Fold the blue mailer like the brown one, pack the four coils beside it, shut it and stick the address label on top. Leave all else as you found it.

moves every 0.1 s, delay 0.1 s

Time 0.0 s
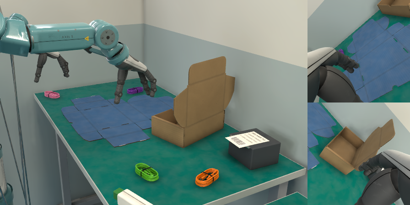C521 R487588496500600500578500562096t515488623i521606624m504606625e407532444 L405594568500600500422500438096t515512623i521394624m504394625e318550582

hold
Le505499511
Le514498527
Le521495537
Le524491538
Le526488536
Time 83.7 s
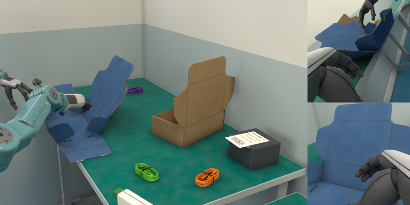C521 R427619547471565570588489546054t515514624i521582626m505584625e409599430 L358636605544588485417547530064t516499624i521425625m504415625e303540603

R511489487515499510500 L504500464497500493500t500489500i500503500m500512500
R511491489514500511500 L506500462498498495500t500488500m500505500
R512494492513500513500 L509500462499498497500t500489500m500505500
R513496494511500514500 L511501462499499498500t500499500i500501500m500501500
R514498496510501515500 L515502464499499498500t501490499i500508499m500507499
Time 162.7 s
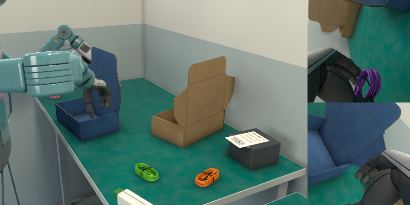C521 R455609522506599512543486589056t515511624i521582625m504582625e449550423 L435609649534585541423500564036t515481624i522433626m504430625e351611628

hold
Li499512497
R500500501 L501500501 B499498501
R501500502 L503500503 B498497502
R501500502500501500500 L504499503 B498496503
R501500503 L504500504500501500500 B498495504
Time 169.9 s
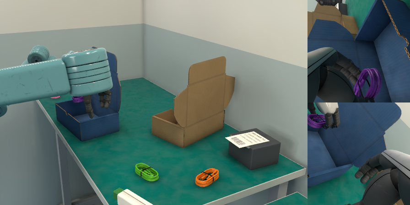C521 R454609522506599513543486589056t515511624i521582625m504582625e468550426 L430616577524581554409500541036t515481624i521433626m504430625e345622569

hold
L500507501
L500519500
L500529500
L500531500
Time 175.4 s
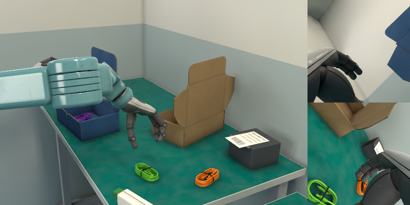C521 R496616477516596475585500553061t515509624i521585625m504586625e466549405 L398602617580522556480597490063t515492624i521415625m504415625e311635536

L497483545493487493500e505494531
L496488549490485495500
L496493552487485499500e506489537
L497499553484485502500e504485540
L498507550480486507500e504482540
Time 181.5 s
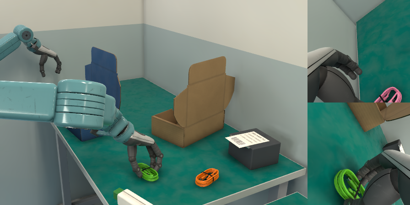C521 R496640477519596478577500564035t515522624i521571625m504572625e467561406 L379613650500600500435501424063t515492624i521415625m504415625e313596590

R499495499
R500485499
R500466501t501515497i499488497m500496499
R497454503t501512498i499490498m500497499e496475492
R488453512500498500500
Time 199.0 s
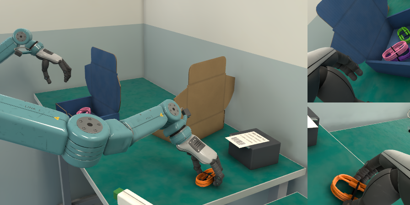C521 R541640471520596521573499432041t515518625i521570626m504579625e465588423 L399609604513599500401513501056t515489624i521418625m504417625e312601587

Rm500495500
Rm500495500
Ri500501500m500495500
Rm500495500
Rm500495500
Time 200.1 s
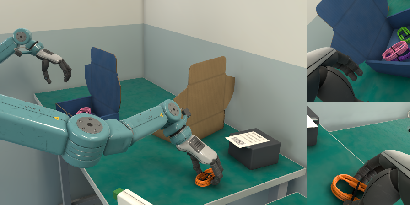C521 R541640471520596521573500432038t515518624i521572625m505571625e465588423 L399609604513599500401513501056t515489624i521418625m504417625e312601587

Rt500512499i500493499m500498500
Rt501519497i499489498m500495499
Rt501519496i499489497m500494498
Rt501519496i499487497m500492498
hold
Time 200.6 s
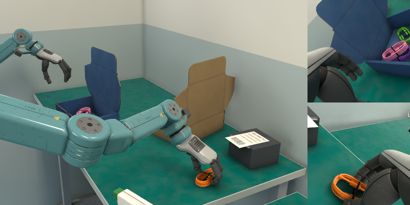C521 R541640471520596521573500432035t515521624i521570625m504571625e465588423 L399609604513599500401513501056t515489624i521418625m504417625e312601587

Ri500487497
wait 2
R499501501
R499495501
R499485501
R500466501t501516497i499489498m500494499
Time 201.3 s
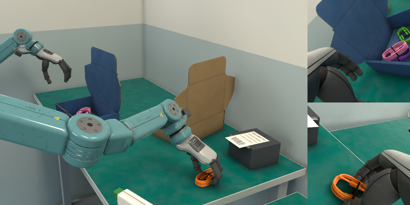C521 R541639471520596521573500432034t515521624i521570625m504570625e465588422 L399609604513599500401513501056t515489624i521418625m504417625e312601587

R497453502500499500500t501513497i500491498m500495499e506479492
R484454508500496500500
R471464515500492500500i500491498
R461475521500489500500t501516497i499490498m500494498
R456484524500488501500t502518496i499489497m500493498
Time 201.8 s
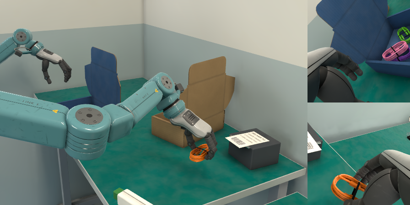C521 R534619474519596523577500436035t515520624i521570625m504570625e467580418 L399609604513599500401513501056t515489624i521418625m504417625e312602587

R453489526500488501500t502520496i499488497
R453491526500487501500e500499500
R453491527500487501500e500498503
R453491526500487500500e500499507
R452491527500487500500e501501511
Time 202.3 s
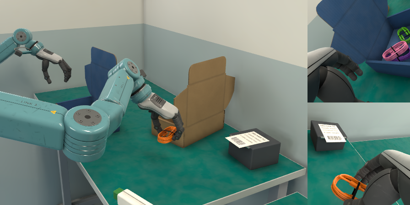C521 R508612489513596527590500457034t515520624i521569625m504570625e466580417 L399608604513599500401513501056t515489624i521418625m504417625e312601586

R453491527500487501500e501501514
R454491526500487501500e501500517
R453490526500487501500t501517496i500490497m501494498e500500520
R453491527500487501500t501514497i500492498m501495498e500494524
R455491529500487500500e502481524
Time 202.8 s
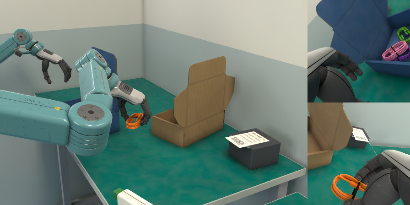C521 R485607501507596529597500477034t515520624i521570625m504570625e467581424 L399609604513599500401513501056t515489624i521418625m504417625e312602587

R458495532500487500500e502473526
R461498536500487501500t501515497i500491498e499477531
R467503541500487501500t501517497i500490498m500494499e495489535
R471507545500487500500t501519496i500488497m500493498e492498536
R476509547501487500500t501517496i499490497m500494498
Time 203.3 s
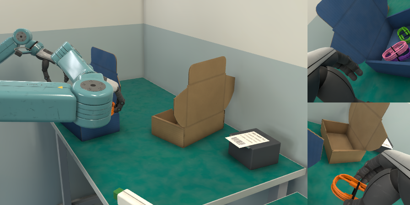C521 R463605520499596529600500501035t515520624i521570625m505570625e466571439 L399609604513599500401513501056t515489624i521418625m504417625e312601586

R478510548501487500500t501519496i499488497m500493498
R479512549500487500500
R479512549500487500500t501520496e482503535
R479512549501488500500e481502533
R481510546501489500500e480502531
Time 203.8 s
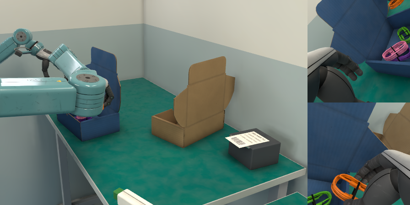C521 R450611545493596528597500525034t515520624i521570625m504570625e458573459 L399609604513599500401513501056t515489624i521418625m504417625e312601587

R488506529501492500500
R496502510
Rt501516496i500489497
Rt501513497i500491498m500494498
hold
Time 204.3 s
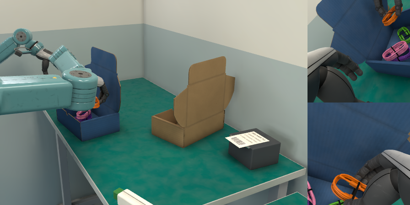C521 R444614558490596527593500535034t515520624i521570625m504570625e453574467 L399608604513599500401513501056t515489624i521418625m504417625e312602587

hold
R500520501
R499540502
R499545501
R500537500e495516499
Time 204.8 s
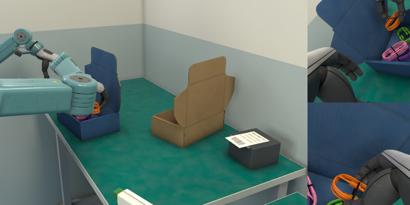C521 R444622558489596527593500536035t515520624i521570625m504570625e452578467 L399609604513599500401513501056t515489624i521418625m504417625e312602587

R500526500
R500516500
R500507500
Rt501516497m500495499
Rt501518497i499490498
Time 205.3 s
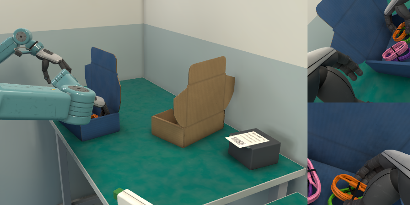C521 R444634558490595528593500535035t515520624i521569625m504569625e450584467 L399609604513599500401513501056t515489624i521418625m504417625e312601586

Rt501520496i499489498m500494499
Rt501516497i500491498m500495499
Rt500505499i500497499m500498499
Rt500499500i500501500m500501500
Rt500498500
Rt500498500i500502500m500502500
Rt500498500i500502500m500503500
Rt500495500i500507500m500509501
Rt500492500i500510500m500514501
Rt500495500m500516501
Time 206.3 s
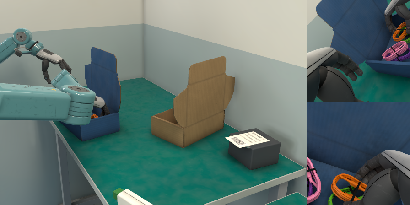C521 R444634558490595528593500536044t515515624i521575625m504573624e450584467 L399609604513599500401513501056t515489624i521418625m504417625e312601586

Rt500498500i500505500m500515501
Rm499511501
Rm499508501
hold
Rm499504501
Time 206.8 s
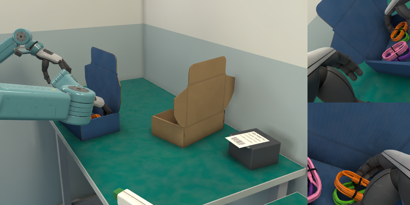C521 R444634558490595528593499536058t515511624i521582625m504585624e450584467 L399608604513599500401513501056t515489624i521418625m504417625e312601586

R501501499
R501493499m499503502
R501481500m499502502
R501464500m500497500
R500454500500499500500m501494499e506475502
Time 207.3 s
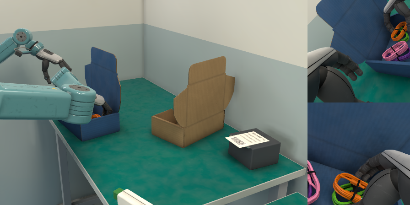C521 R444631558490596528593500535059t515511624i521582625m503589626e451582467 L399609604513599500401513501056t515489624i521418625m504417625e312601586

R499461498499494498500
R498473497498488496500
R498484497497484495500
R498491496497482495500m500499500
R498495496497481495500
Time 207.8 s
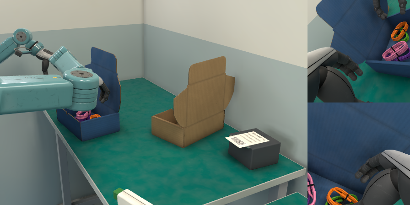C521 R444614557491597524587496549056t515511624i521582625m504583625e454573465 L399609604513599500401513501056t515489624i521418625m504417625e312601586

R497497496497481495500
R497498496498482494500e507492491
R497497496498482494500
R498497496497481494500
R497498496497481495500
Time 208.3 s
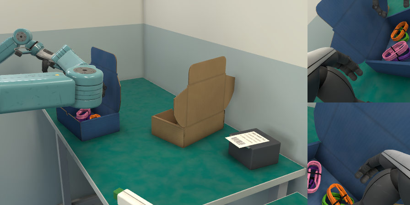C521 R442611554495599516562491578056t515511624i521582625m504582625e459569459 L399609604513599500401513501056t515489624i521418625m504417625e312601587

R497497496497481495500
R497497496497482494500
R497497496497482494500
R497498496498483495500
R499498498499489497500
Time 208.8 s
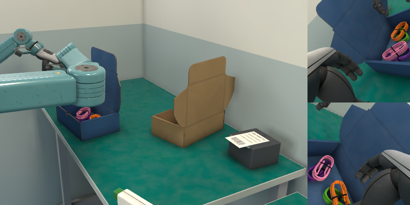C521 R441610552501600509531491595056t515511624i521582625m504582625e461566456 L399609604513599500401513501056t515489624i521418625m504417625e312601587

hold
hold
hold
hold
Re499515499
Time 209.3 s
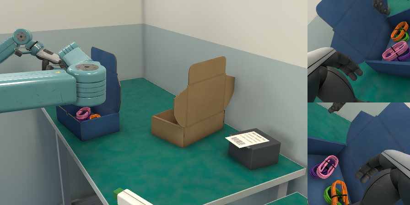C521 R441610552502600509525491596056t515511624i521582625m504582625e461566455 L399609604513599500401513501056t515489624i521418625m504417625e312601587

Re495532502
Re492541503
Re488541505
Re485540506
Re481538508
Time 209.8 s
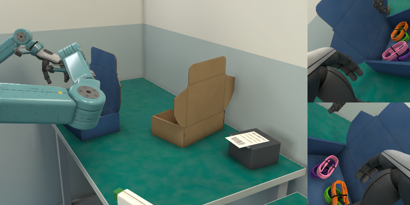C521 R441610552502600509525491596056t515511624i521582625m504582625e458581457 L399609604513599500401513501056t515489624i521418625m504417625e312601587

Re478537510
Re475534511
Re472531512
R500500500e477521510
R500501499e488510505
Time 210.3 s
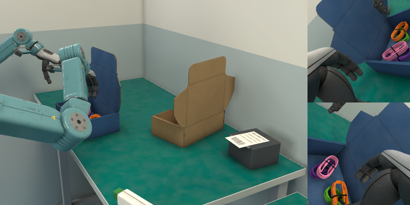C521 R441610552502600509525491596056t515511624i521582625m504582625e446600462 L399608604513599500401513501056t515489624i521418625m504417625e312601587

hold
R500500500
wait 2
R502500500 L503500500 B499500501
R505500498 L507500499500501500500 B498500504
R508500497500501500500 L510500499 B497499507
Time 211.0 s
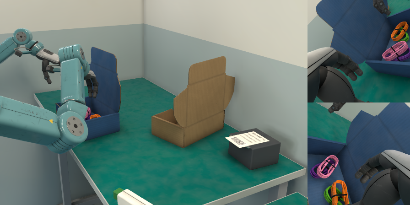C521 R441610551502600509525491596056t515511624i521582625m504582625e443602463 L400609604513599500401513500056t515489624i521418625m504417625e312601587

R510500496500502500500 L514500499500502500500 B496499511
R513500494500503500500 L518500498500503500500 B495499513
R515500493500504500500 L521500498500504499500 B493499515
R517500492500504500500 L524500498500504499500 B492498518
R519500491500504500500 L527500497500504500500 B492498520
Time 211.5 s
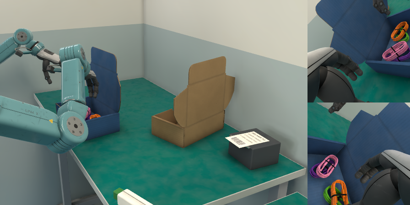C521 R441610551502600509525491596056t515511624i521582625m504582625e443603463 L400609604513599500401513501056t515489624i521418625m504417625e313601586

R520500491500504500500 L529500497500504500500 B491498521
R522500491500505500500 L531500497500504500500 B491498522
R521499491500505500500 L531500497500504500500 B490498522
R522500490500505500500 L531500497500505500500 B490498522
R522501490500504500500 L530500497501505499500 B491498522
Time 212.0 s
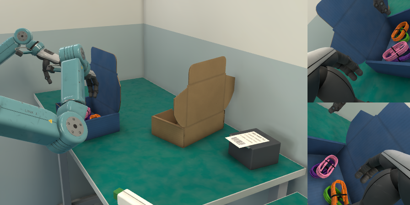C521 R441610551502600509525491596056t515511624i521582625m504582625e442603463 L400609604513599499401513500056t515489624i521418625m504417625e315600581

R521500491500504500500 L529500497501504499500 B491498521
R520500492500504500500 L527500497500504500500 B492498520
R517500492500504500500 L525499497500504500500 B492498518
R515500493500503500500 L522500498500503500500 B493498516
R513500494500503500500 L519500499500502500500 B494499514
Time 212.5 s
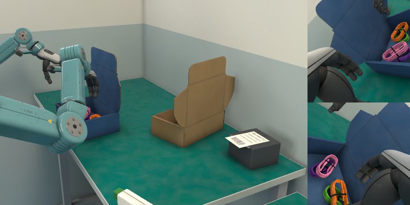C521 R441610551502600509525491596056t515511624i521582625m504582625e442603463 L400609604513599500401513501056t515489624i521418625m504417625e316599577

R511500496 L515500499500502499500 B496499511
R508500497499502500500 L511500499500502499500 B497499508
R506500498 L507500499 B498500505
hold
hold
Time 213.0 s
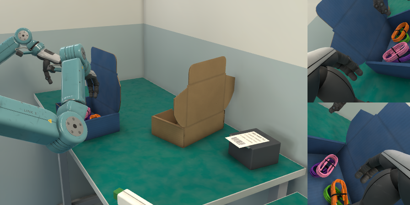C521 R441610551502600508525492596056t515511624i521582625m504582625e442602463 L400608604514599499401514501056t515489624i521418625m504417625e316597574

hold
hold
L500500500
hold
hold
R505495494503506504500e506500492 L502493502494495499500t500498500
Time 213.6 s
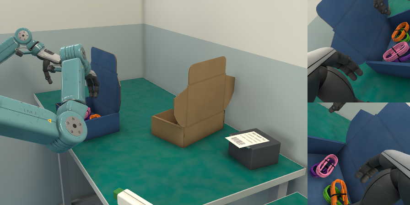C521 R441610551502600508525492596056t515511624i521582625m504582625e442602463 L400609604514599499401514501056t515489624i521418625m504417625e316597574

R510489487506512508500t500505500i500497500m500498500e512500484 L504487504488490498500i500501500m500502500
R513487484507514509500t500502500i500499500e510503482 L505484504485487497500
R513487485507514510500t500504500i500497500e505506485 L505484505485487496500
R512487485508514510500t500499500i500501500 L504485505485487497500
R512488485507514509500 L504485505485487497500
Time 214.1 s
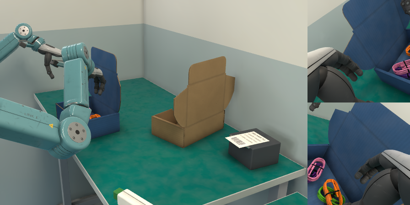C521 R446604545490597520546486588051t515514624i521580625m504581625e446604457 L402602606520596481404516478053t515487624i521419625m504419625e319595575

R512488485507514509500i500501500 L504484504486487497500
R511488485507514510500 L504485505486487497500
R511487485507514510500 L505485505486487497500
R512488485507514509500 L505485505485487497500
R512488485507514509500 L506485505485487497500
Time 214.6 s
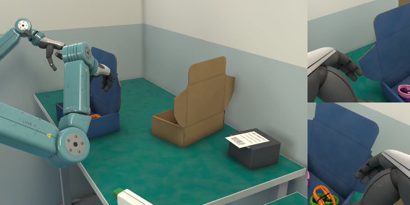C521 R452597538481591537569486571053t515513624i521581625m504581625e446608451 L405593608532587462413512452053t515487624i521419625m504419625e322593575

R511488485507514509500 L508485505486488497500
R511487485507513509500 L512485507486488497500
R512488485507514510500 L517486510486488497500
R513488487507514510500 L530489516490491498500
R513488489507514509500 L539492519495495499500
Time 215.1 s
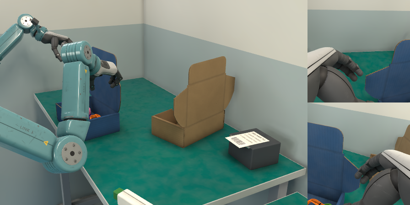C521 R459589530477580556588493546053t515513624i521581625m504581625e444611447 L415584613547572449427500432053t515487624i521419625m504419625e331586575

R517488492507514509500 L528496512
R522488498507513509500 L511499504500499500500
R528490513505509506500
R531495526
R522498521501501500500
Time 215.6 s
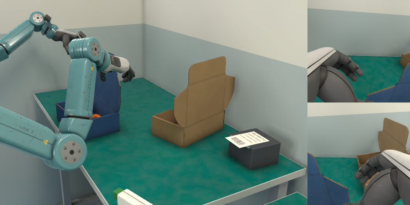C521 R472584534479571567596501529053t515513624i521581625m504581625e445608452 L422583616548571449428499431053t515487624i521419625m504419625e337579575

hold
hold
hold
R499505506500499500500t500503500i500497500m500497500 L505506498t500497500i500503500m500503500
R499510512500498501500t500505500i500495500m500495500 L509511496t500495500i500505500m500505500
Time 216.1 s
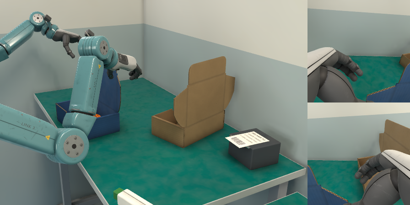C521 R474584537479571567596501529052t515513624i521580625m504580625e445607453 L423584615548571449428499431052t515486624i521419625m504420625e337579575

R497515515t500505500i500495500m500495500 L512515492i500505500m500505500
R495516515t500505500i500495500m500495500 L512516489t500496500i500505500m500505500
R494517516t500504500i500495500m500495500 L511517488t500497500i500505500m500505500
R495516516t500504500i500495500m500495500 L511516488t500497500i500505500m500505500
R496514514t500504500i500495500m500495500e500501498 L510514489t500497500i500505500m500505500
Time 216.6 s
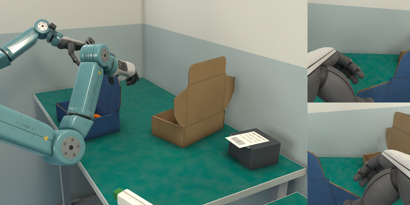C521 R471592545477571567595501531037t515520624i521572625m504572625e441610456 L429592610548571449428499431038t515481624i521428625m504428625e339585572

R497512510t500504500i500495500m500495500e506498494 L508511491t500497500i500505500m500505500
R498509507t500504500i500495500m500495500e504499496 L506509494t500496500i500505500m500505500
R498506506t500504500i500495500m500495500 L504507495i500505500m500505500
R498503504t500504500i500495500m500495500 Lt500496500i500505500m500505500
R499501501t500505500i500495500m500495500 L501501499t500496500i500505500m500505500
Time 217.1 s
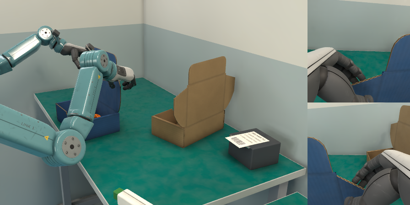C521 R470597549478571567595501531025t515525624i521565625m504565625e442610454 L432597607548571449428499431027t515476624i521434625m504435625e340588570

Rt500505500i500495500m500495500 Lt500496500i500505500m500505500
Rt500505500i500495500m500495500 Lt500496500i500505500m500505500
Rt500505500i500494500m500495500 Lt500496500i500505500m500505500
Rt500505500i500494500m500495500 L499499500500499500500t500496500i500505500m500505500
Rt500505500i500494500m500495500 L496500497500493500500t500496500i500506500m500505500
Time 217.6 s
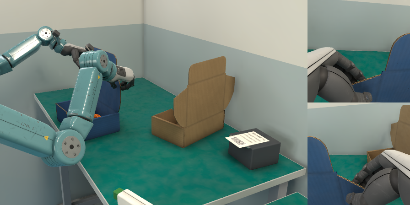C521 R470597549478571567595501530008t516533625i521556626m505556626e442610454 L432597607549571449428499430012t515470624i521443626m504443625e340589570

R500500500500501500500t499505500i500494500m500495500 L492501493500485500500t500496500i500506500m500505500
R497500499499506500500t499505500m500495500 L492500491500482500500t500496500i500505500m500505500
R494500499499511500500t500503499i500498499m500499499e498500502 L494500492500482500500t500496500m500500499
R492500499500515499500t501506497i500496497m500499498e499499501 L495500491500482500500t500496500m500499499
R490500498500516499500t501510496i499495497m500498498e497500504 L495500490500483500500t500499500i500503499m500503499
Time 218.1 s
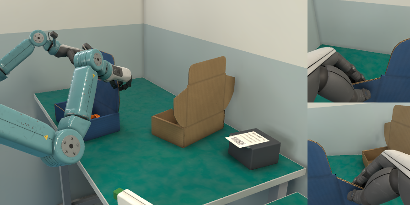C521 R469597548485571569598501520000t515536625i521551626m504553626e441610455 L429597604560571464450499414003t515465624i521449626m504446626e334599568

R488500499501516499500m500497498e495500507 L495500490500484499500t500497499i499505498m500507498
R488500500501517499500i499494498m500496499e493500511 L496501489500484499500t501493497i499507497m500509497
R487501500501517499500 L497502487501483499500t502491497
R486501500501516499500i500492497m500497499 L497502486501484499500t503490497
R484502501501515499500 L497503485500485498500
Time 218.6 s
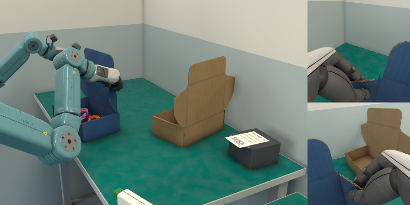C521 R463597547511570571599499486000t515538624i520553626m504551625e437611460 L426597599570570488482502402000t514464624i521452625m504446626e332608562

R483503502501514498500 L497504483500486498500m501508497
R482504502502512498500 L498506482501487498500t503492498i499506498
R482505503503511498500 L499507481501489497500
R482506504503510498500 L500508481501490497500e501511488
R483507504502508497500 L501509482501492497500t503496499i499509497m500510495e499508492
